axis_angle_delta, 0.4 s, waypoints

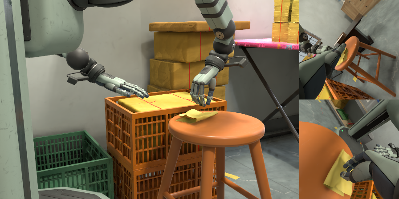R 449 -351 503, 1 -1 -100, -83 56 -1, 9, tips 13 28 105, 18 50 106, 3 49 106, -11 51 102. L 328 -109 500, 7 -23 -97, -10 97 -24, 25, tips 47 -87 62, 22 -121 81, 4 -129 86, -15 -122 81. Camera -587 -531 748, 92 33 -22, 33 -94 -2

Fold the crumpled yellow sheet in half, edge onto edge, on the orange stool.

right position: 0.3 -0.2 -1.1; rotation: -0.58 -0.82 -0.03 0.5; gripper: 0.3; thumb: 0.0 0.3 0.0; index: 0.0 -0.2 -0.1; middle: 0.0 -0.2 0.0; ring: 0.0 -0.2 0.0
left position: 0.0 0.0 0.0; thumb: 0.0 0.0 0.0; index: 0.0 0.0 0.0; middle: 0.0 0.0 0.0; ring: 0.0 -0.1 -0.1
